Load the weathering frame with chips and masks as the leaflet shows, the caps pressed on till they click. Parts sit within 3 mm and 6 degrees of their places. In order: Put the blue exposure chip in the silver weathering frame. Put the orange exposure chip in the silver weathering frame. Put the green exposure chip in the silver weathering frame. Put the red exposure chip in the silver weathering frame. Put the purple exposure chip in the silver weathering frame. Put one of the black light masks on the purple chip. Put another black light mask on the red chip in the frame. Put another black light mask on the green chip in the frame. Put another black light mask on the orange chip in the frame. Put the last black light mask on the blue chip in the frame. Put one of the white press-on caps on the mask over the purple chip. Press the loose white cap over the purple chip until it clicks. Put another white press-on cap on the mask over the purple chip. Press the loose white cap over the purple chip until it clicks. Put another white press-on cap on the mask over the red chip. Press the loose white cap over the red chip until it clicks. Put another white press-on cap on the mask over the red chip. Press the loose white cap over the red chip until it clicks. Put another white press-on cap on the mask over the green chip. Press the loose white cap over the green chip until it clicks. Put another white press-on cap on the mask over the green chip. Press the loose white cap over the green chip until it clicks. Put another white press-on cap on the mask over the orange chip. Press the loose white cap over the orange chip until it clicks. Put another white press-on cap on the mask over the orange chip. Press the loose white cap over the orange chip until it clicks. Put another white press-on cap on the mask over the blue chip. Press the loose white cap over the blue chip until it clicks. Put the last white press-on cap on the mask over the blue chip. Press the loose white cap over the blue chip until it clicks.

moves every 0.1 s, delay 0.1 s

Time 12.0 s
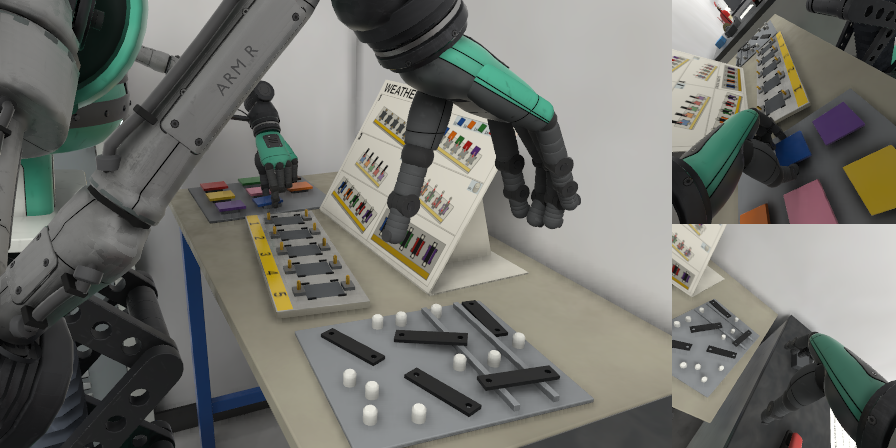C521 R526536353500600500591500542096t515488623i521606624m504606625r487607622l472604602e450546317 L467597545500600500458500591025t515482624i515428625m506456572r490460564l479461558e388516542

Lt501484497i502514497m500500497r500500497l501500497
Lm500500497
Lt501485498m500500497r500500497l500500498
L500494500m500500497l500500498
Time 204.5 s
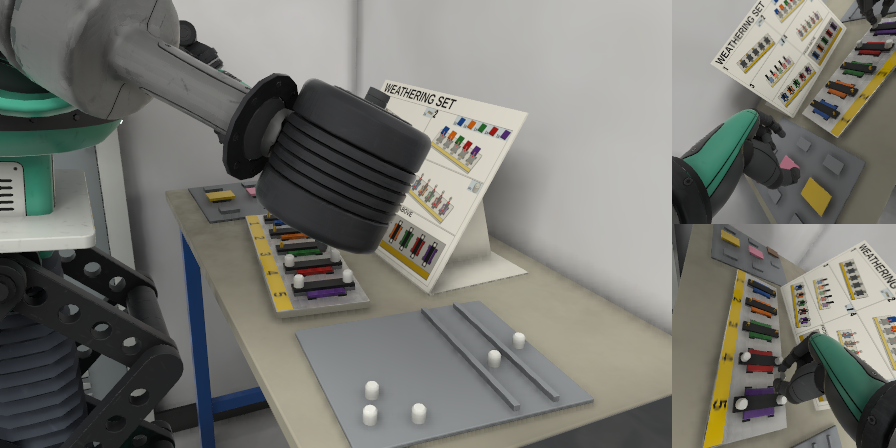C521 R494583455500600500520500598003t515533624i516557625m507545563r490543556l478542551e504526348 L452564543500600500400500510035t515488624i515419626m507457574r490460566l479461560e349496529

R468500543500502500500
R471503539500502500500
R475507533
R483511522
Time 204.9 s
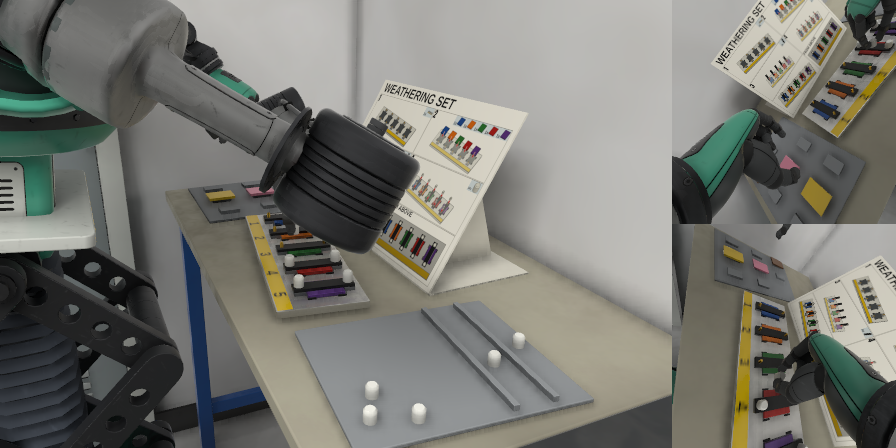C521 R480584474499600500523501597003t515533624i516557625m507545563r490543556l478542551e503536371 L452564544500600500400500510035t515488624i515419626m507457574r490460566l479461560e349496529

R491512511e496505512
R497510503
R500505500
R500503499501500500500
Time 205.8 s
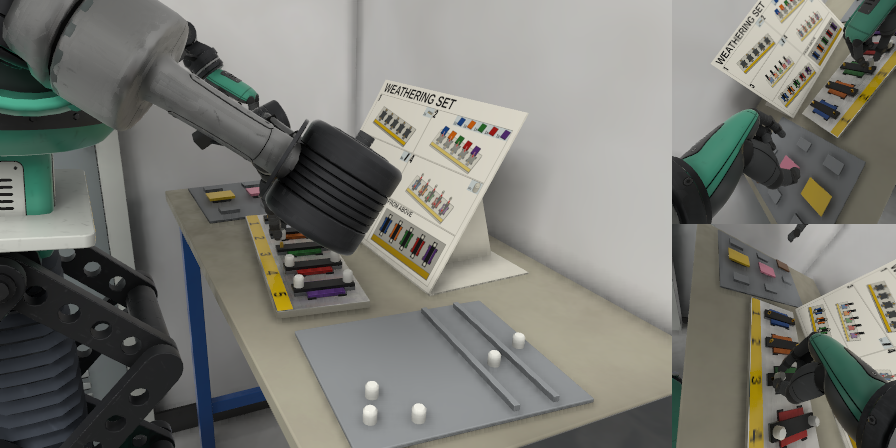C521 R477588478500600501523500597003t515533624i516557625m507545563r490543556l478542551e501538374 L452564544500600500400500510035t515488624i515419626m507457574r490460566l479461560e349496529

R500500500
R500502501
R500503501
R500504501
R500503500
R500503500
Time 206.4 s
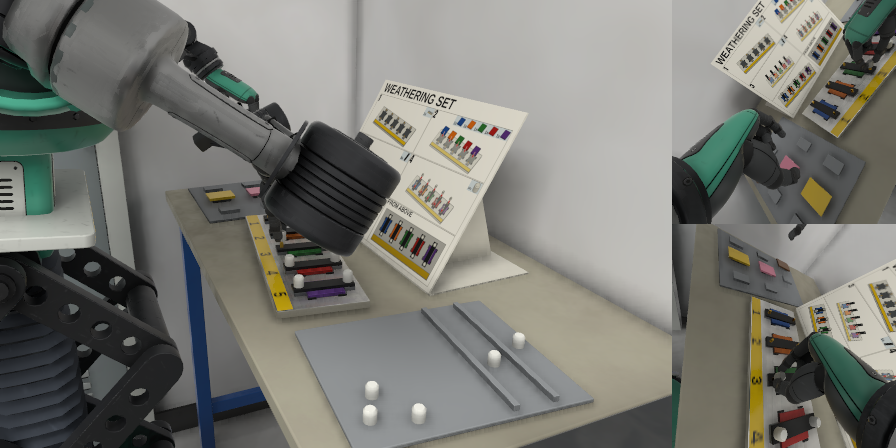C521 R477589479500600500523500597003t515533624i516557625m507545563r490543556l478542551e501538374 L452564544500600500400500510035t515488624i515419626m507457574r490460566l479461560e349496529

R500503500t503511497
R500503500
R499503500
R500505500
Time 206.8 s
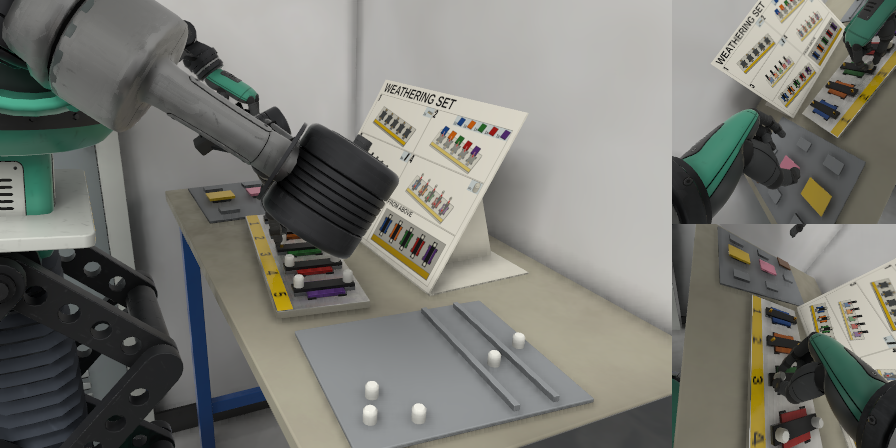C521 R477591479500600501523500597003t516532624i516557625m507545563r490543556l478542551e501539374 L452564544500600500400500510035t515488624i515419626m507457574r490460566l479461560e349496529

R500504500
R500499500
hold
hold
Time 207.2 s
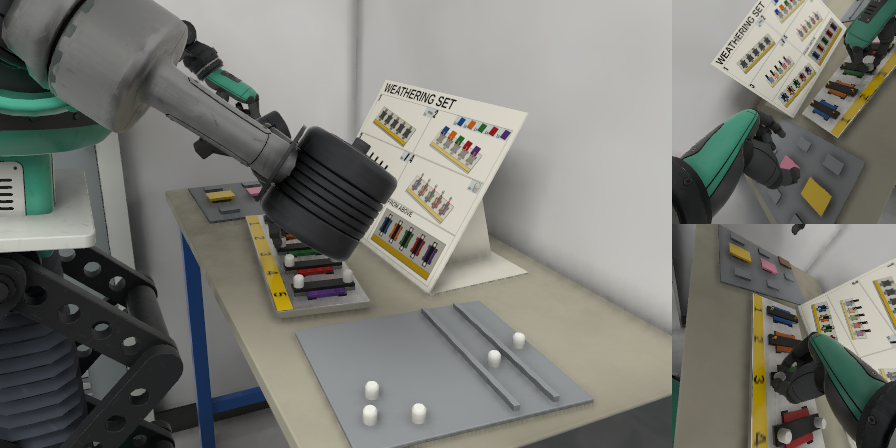C521 R477592479500600501523500597003t516532624i516557625m507545563r490543556l478542551e501539374 L452564543500600500400500510035t515488624i515419626m507457574r490460566l479461560e349496529

R500500500
hold
hold
Rt500511497i501492497
R500499500499500499500t500505499i500496499
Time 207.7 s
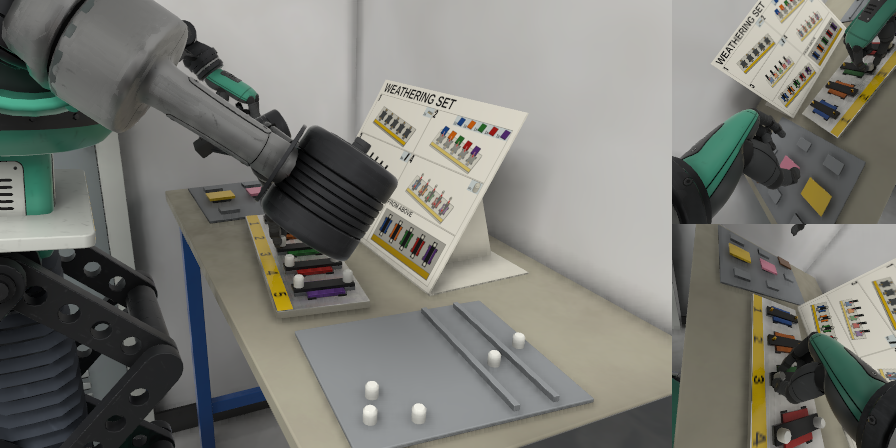C521 R477592479500600501523500597003t516532624i516557625m507545563r490543556l478542551e501539374 L452564544500600500400500510035t515488624i515419626m507457574r490460566l479461560e349496529

Rt500499500i500501500
hold
Rt501498500i500501500
R500498500t501498500i500502500
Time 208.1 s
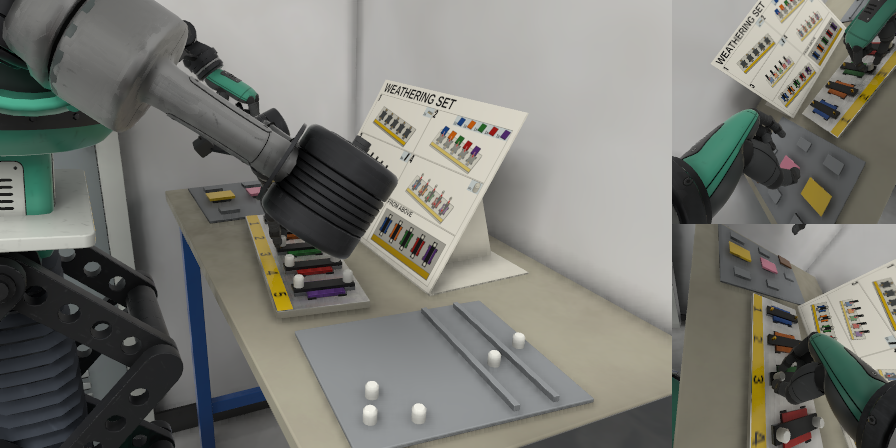C521 R477591479501600500523500597006t516531624i516559626m507545563r490543556l478542551e501539375 L452564544500600500400500510035t515488624i515419626m507457574r490460566l479461560e349496529

R499493499t500498500i499503500
R499488497i500503500m500500501r500499501l500500501
R499489492t499501500i499503500m500499505r500498503
R500493487m500499504r500497504l501498505
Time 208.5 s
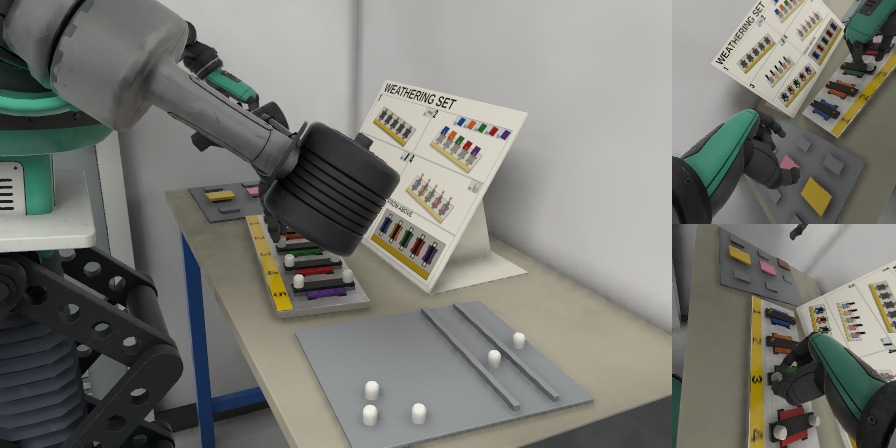C521 R477588477501600500523500597009t516529624i516562626m507544564r490542557l478542552e501538373 L452564544500600500400500510035t515488624i515419626m507457574r490460566l479461560e349496529

R499498488m499499507r500498506l500499503
R500502493i500501500r500500504l501497504
R500507496m500501504r500500504l501498503
R500509498m500500502l501499503
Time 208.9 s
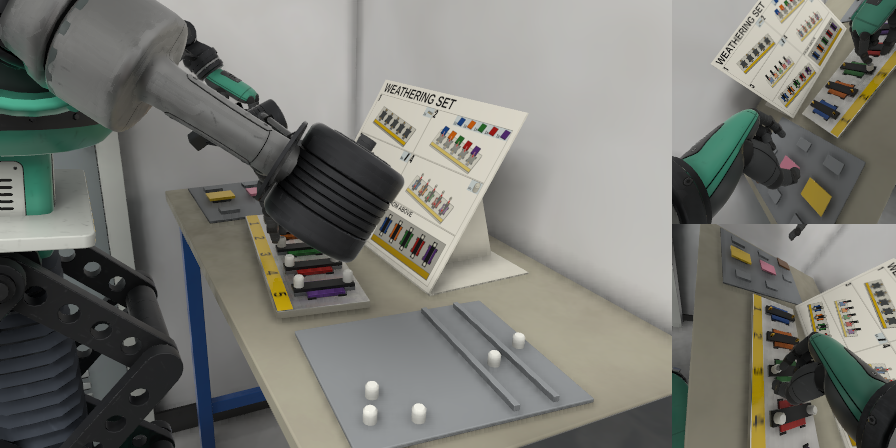C521 R477588474501600500523500597009t516530624i515564626m506543571r490541563l479538557e501538370 L452564543500600500400500510035t515488624i515419626m507457574r490460566l479461560e349496529

R500507498m500500502r500500502
Rm500500502
Rr500500501l500501501
Rm500500501
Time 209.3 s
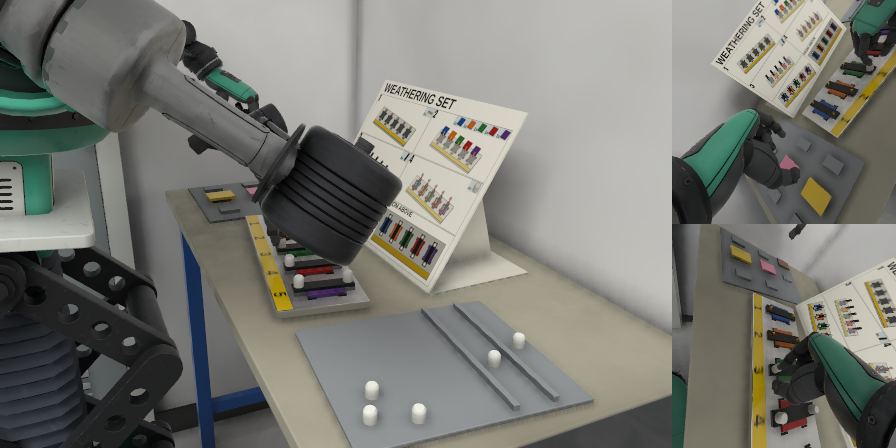C521 R477589474501600501523499597009t516530624i515564625m507543573r490540566l479539559e501538369 L452564543500600500400500510035t515488624i515419626m507457574r490460566l479461560e349496529

hold
R501499496t500494500i500506500
R502488492t500491500i500511500
R507482482i500511500
R512484466i500505500e506484465
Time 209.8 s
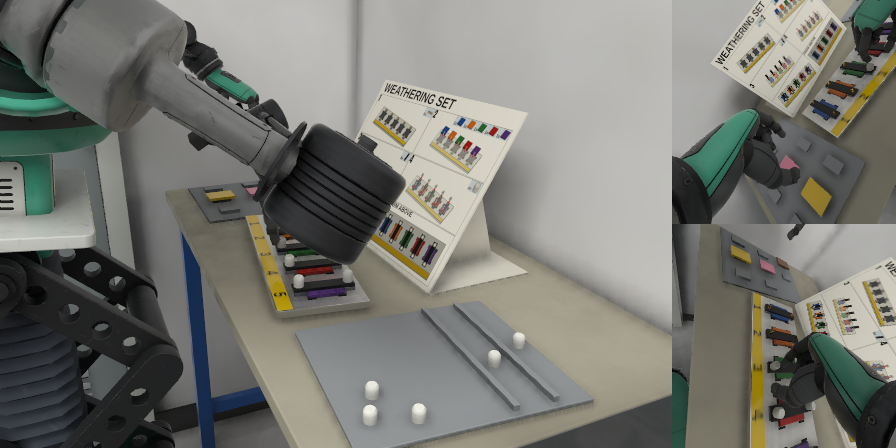C521 R478585471500600500523500597021t515522624i515574625m506543574r490540566l479539559e502536366 L452564544500600500400500510035t515488624i515419626m507457574r490460566l479461560e349496529

R517492454i500499500e502481451
R519497449e496480445
R519499449e491478444
R519500449
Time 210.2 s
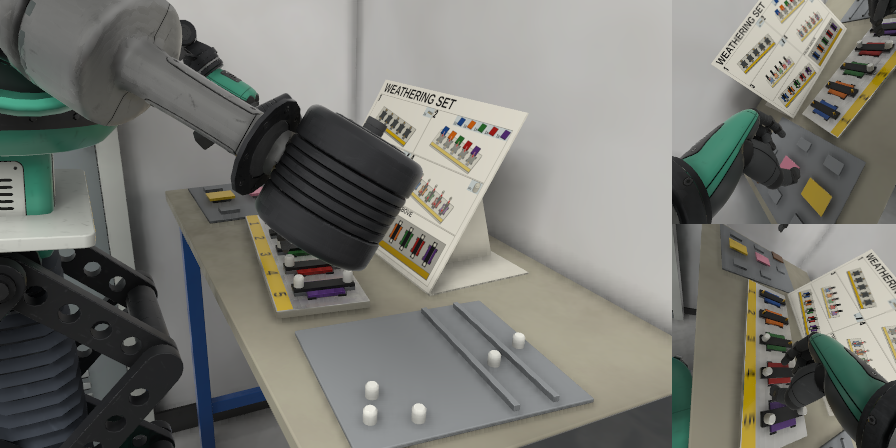C521 R485583451501600500523500597022t515521624i515573625m506543574r490540566l479539559e501528345 L452564543500600500400500510035t515488624i515419626m507457574r490460566l479461560e349496529

R519500449m500500501
R519500449
R518500449
R518500449
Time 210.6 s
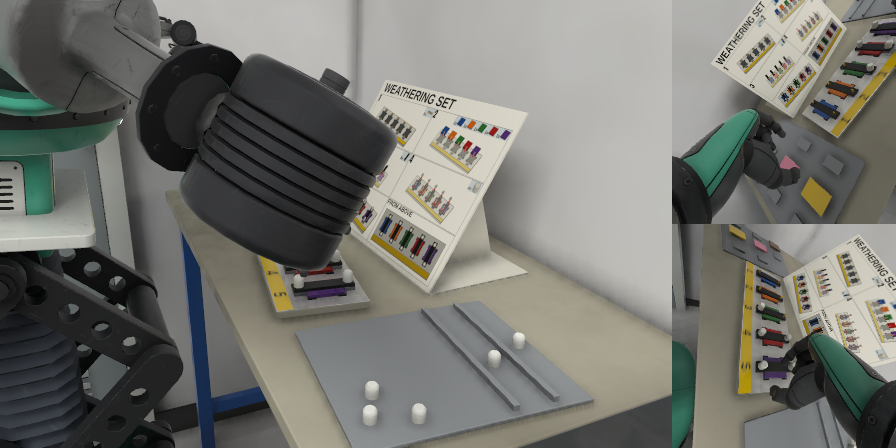C521 R493583431501600500523500597022t515521624i515573625m506543574r490540566l479539559e493517324 L452564544500600500400500510035t515488624i515419626m507457574r490460566l479461560e349496529

R519500449
R519500448
R518500448
R518500449
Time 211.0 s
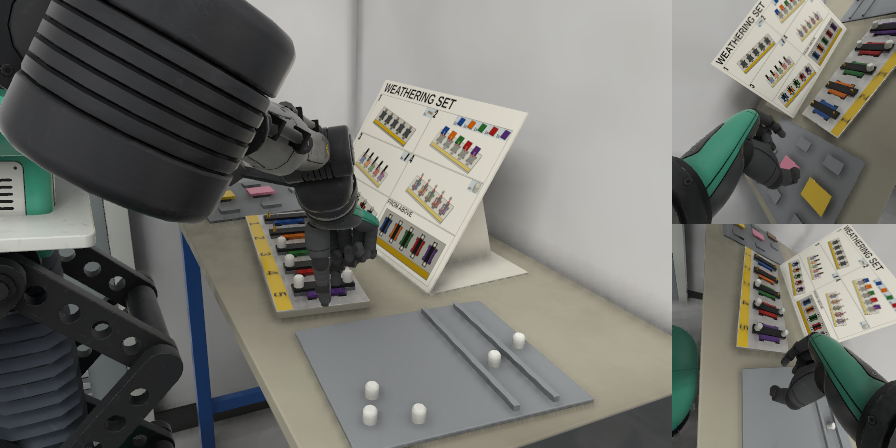C521 R500583413500600500523500597022t515521624i515573625m506543575r490540566l479539559e483507312 L452564544500600500400500510035t515488624i515419626m507457574r490460566l479461560e349496529

R519501450
R519502450
R517507455
R512516466
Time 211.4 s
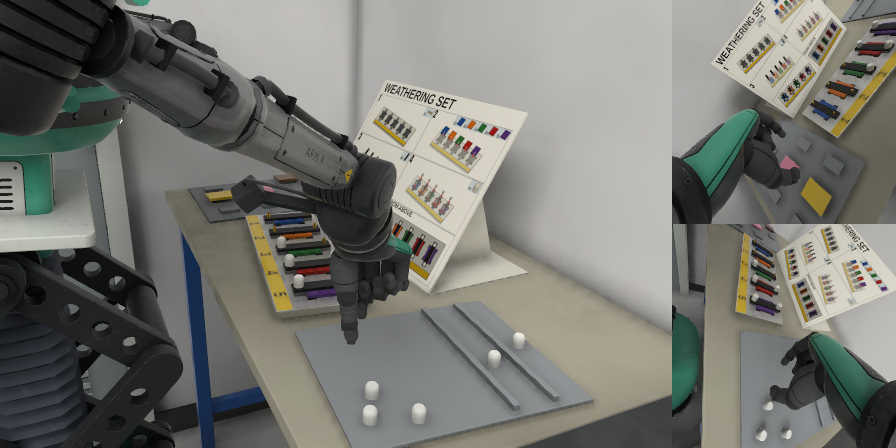C521 R508583393500600500524500597022t515521624i515573625m506543575r490540566l479539559e470496304 L452564544500600500400500510035t515488624i515419626m507457574r490460566l479461560e349496529

R507521479
R503519491
R501512498
R500506500
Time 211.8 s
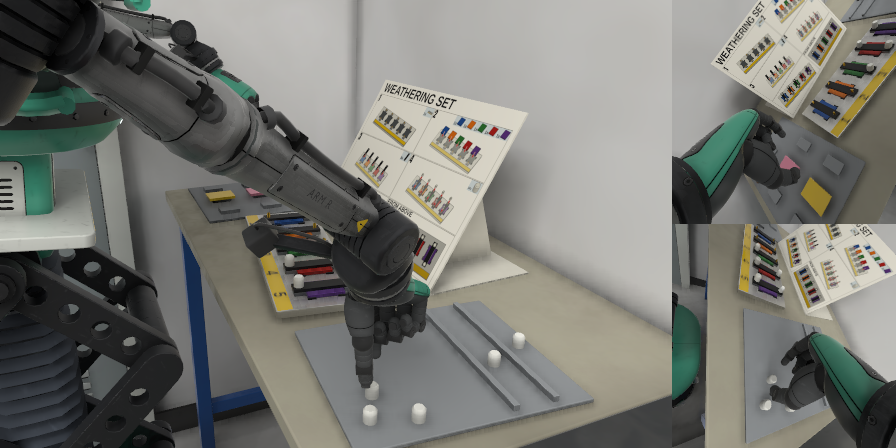C521 R510591385500600500523500597022t515521624i515573625m506543575r490540566l479539559e469495304 L452564543500600500400500510035t515488624i515419626m507457574r490460566l479461560e349496529

R500502500
R500501500
hold
hold
hold
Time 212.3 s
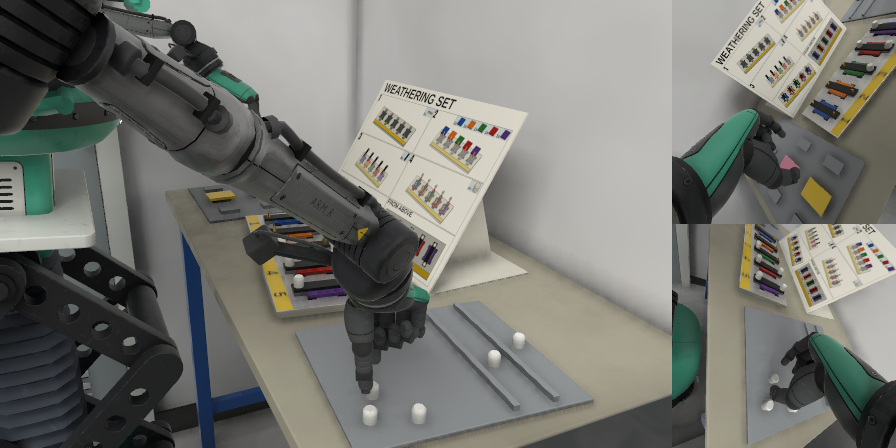C521 R511592385500600500523500597022t515521624i515573625m506543575r490540566l479539559e469496304 L452564544500600500400500510035t515488624i515419626m507457574r490460566l479461560e349496529

hold
R500506500t500505500i500495500
R501512500
R501514500t500505500i500495500
R500511500t500504500i500495500
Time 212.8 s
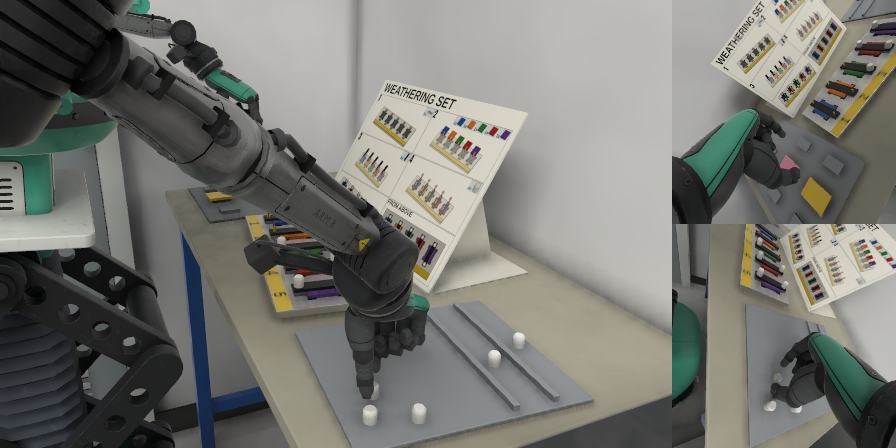C521 R511596385500600500523500597015t516526624i515568625m506543575r490540566l479539559e471497304 L452564544500600500400500510035t515488624i515419626m507457574r490460566l479461560e349496529

R499506500t500504500i500495500
Rt499504500i500495500
Rt499504500i500495500
Rt499504500i500495500
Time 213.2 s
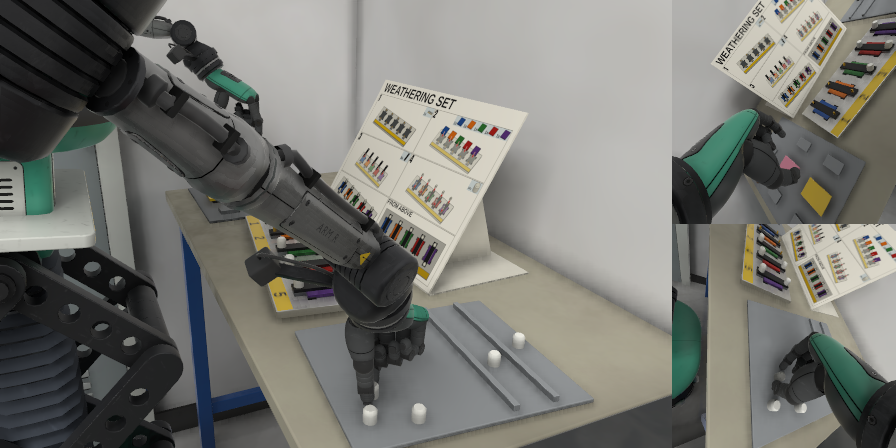C521 R511597385500600500523500597008t515530624i516563626m506543575r490540566l479539559e472498305 L452564544500600500400500510035t515488624i515419626m507457574r490460566l479461560e349496529

Rt500505500i500494500
Rt500505500
Rt501503499i501497499
Rt501507497i501493497m500500498r500500499l500500499
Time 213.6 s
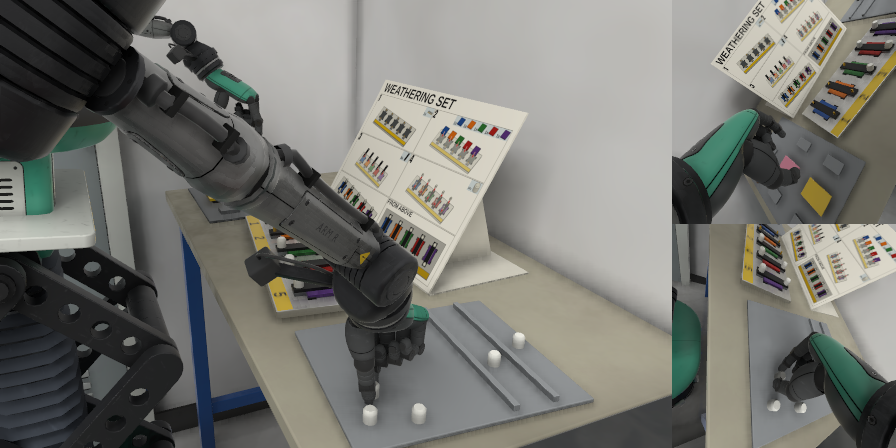C521 R511597385500600500523500597003t515533625i516559626m506543575r490540566l479539559e472498305 L452564544500600500400500510035t515488624i515419626m507457574r490460566l479461560e349496529

Rt501511496i502489496m500500497r500500497l501500497
Ri502489496m500500497
Rt501511497m500500497r500500497l501501497
R500492500m500500497r500500497
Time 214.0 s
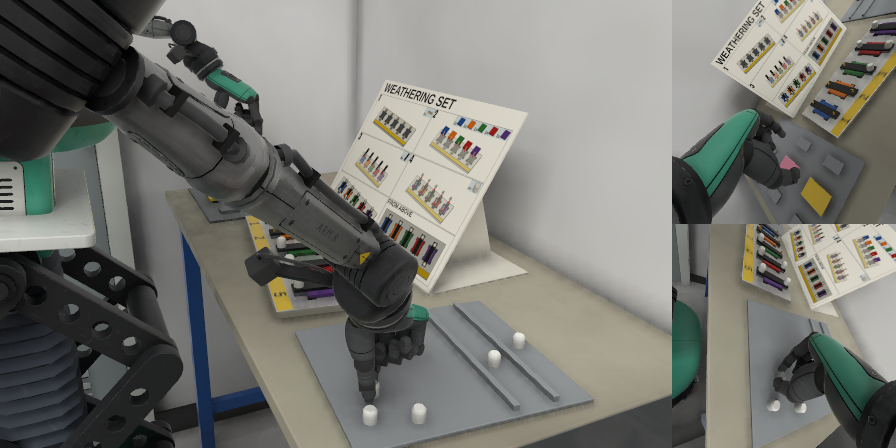C521 R511597385500600500523500597002t515534624i516558625m507543571r490540563l479540556e472498305 L452564544500600500400500510035t515488624i515419626m507457574r490460566l479461560e349496529

R500478500m500500497l500500498
R499467509m500500497r500500497l500500498
R496465524
R494473539m500500497r500501497l500501498
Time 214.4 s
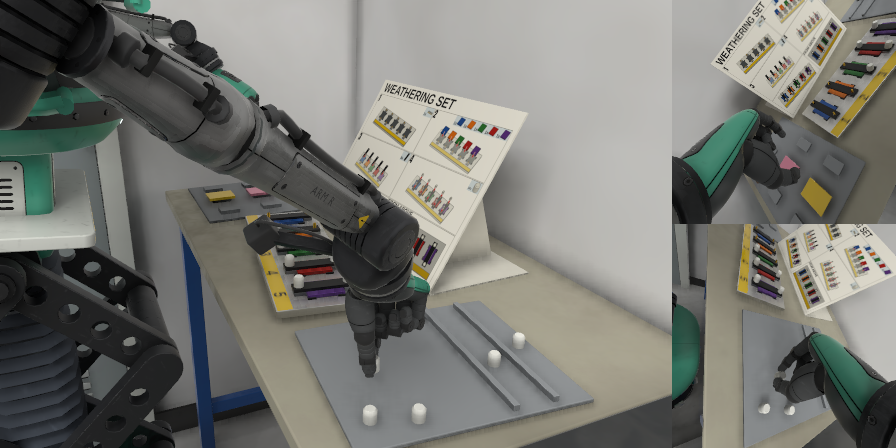C521 R510586389500600500523500597002t515534624i516558625m507544568r490540559l479540554e469495304 L452564543500600500400500510035t515488624i515419626m507457574r490460566l479461560e349496529

R493486550
R492496556m500500497r500501498l500501498
R491500558e538531525
R491499558
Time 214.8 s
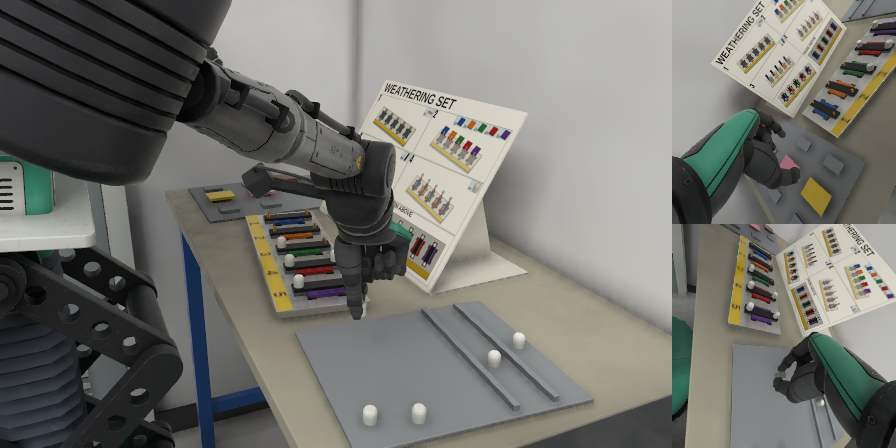C521 R507583407500600500523500597002t515534624i516558625m507544565r490541557l478541552e477502308 L452564544500600500400500510035t515488624i515419626m507457574r490460566l479461560e349496529

R491499558m500501498r499501499
R490500557
R491500557
R491499557
